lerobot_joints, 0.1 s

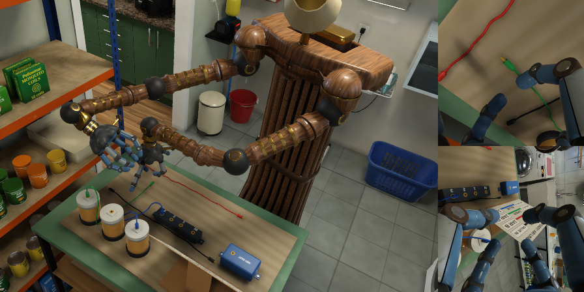R joints 30 75 -59 49 118 -110 -28, 780 -175 372, -40 75 -53, 64 64 42, 55, tips 0 -38 179, 37 0 179, 0 38 179, -38 0 179. L joints -14 69 -80 66 66 -90 6, 605 -301 100, 0 0 -100, -31 95 0, 28, tips 0 24 163, 146 0 157, 0 -24 163, -144 0 159. Torso joints 440. Base. Camera 1339 731 1364, -58 -50 -65, -71 69 11
{"right_j1.pos": 30.0, "right_j2.pos": 75.1, "right_j3.pos": -58.9, "right_j4.pos": 49.0, "right_j5.pos": 117.8, "right_j6.pos": -110.2, "right_j7.pos": -28.3, "right_grip.pos": 28, "right_thumb_x.pos": 0.0, "right_thumb_y.pos": -37.5, "right_thumb_z.pos": 179.2, "right_index_x.pos": 37.4, "right_index_y.pos": 0.1, "right_index_z.pos": 178.7, "right_middle_x.pos": 0.1, "right_middle_y.pos": 37.5, "right_middle_z.pos": 178.6, "right_ring_x.pos": -37.9, "right_ring_y.pos": 0.1, "right_ring_z.pos": 178.9, "left_j1.pos": -14.1, "left_j2.pos": 68.6, "left_j3.pos": -79.5, "left_j4.pos": 66.0, "left_j5.pos": 66.1, "left_j6.pos": -90.0, "left_j7.pos": 6.1, "left_grip.pos": 14, "left_thumb_x.pos": 0.0, "left_thumb_y.pos": 23.8, "left_thumb_z.pos": 163.0, "left_index_x.pos": 145.9, "left_index_y.pos": 0.0, "left_index_z.pos": 157.4, "left_middle_x.pos": -0.2, "left_middle_y.pos": -23.5, "left_middle_z.pos": 163.2, "left_ring_x.pos": -144.5, "left_ring_y.pos": 0.2, "left_ring_z.pos": 159.0, "t1.pos": 439.8, "forward.pos": 0.0, "left.pos": 0.0, "turn_left.pos": 0.0}

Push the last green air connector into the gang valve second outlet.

{"right_j1.pos": 30.3, "right_j2.pos": 72.9, "right_j3.pos": -56.7, "right_j4.pos": 50.5, "right_j5.pos": 120.1, "right_j6.pos": -110.3, "right_j7.pos": -35.4, "right_grip.pos": 28, "right_thumb_x.pos": 0.0, "right_thumb_y.pos": -36.9, "right_thumb_z.pos": 179.2, "right_index_x.pos": 37.8, "right_index_y.pos": 0.1, "right_index_z.pos": 178.7, "right_middle_x.pos": 0.0, "right_middle_y.pos": 37.4, "right_middle_z.pos": 178.6, "right_ring_x.pos": -38.2, "right_ring_y.pos": 0.1, "right_ring_z.pos": 179.0, "left_j1.pos": -14.1, "left_j2.pos": 68.6, "left_j3.pos": -79.5, "left_j4.pos": 65.9, "left_j5.pos": 66.1, "left_j6.pos": -90.0, "left_j7.pos": 6.1, "left_grip.pos": 14, "left_thumb_x.pos": 0.0, "left_thumb_y.pos": 23.6, "left_thumb_z.pos": 162.9, "left_index_x.pos": 145.6, "left_index_y.pos": 0.0, "left_index_z.pos": 157.8, "left_middle_x.pos": -0.2, "left_middle_y.pos": -23.8, "left_middle_z.pos": 163.4, "left_ring_x.pos": -147.2, "left_ring_y.pos": 0.3, "left_ring_z.pos": 156.4, "t1.pos": 439.6, "forward.pos": 0.0, "left.pos": -0.1, "turn_left.pos": 0.0}
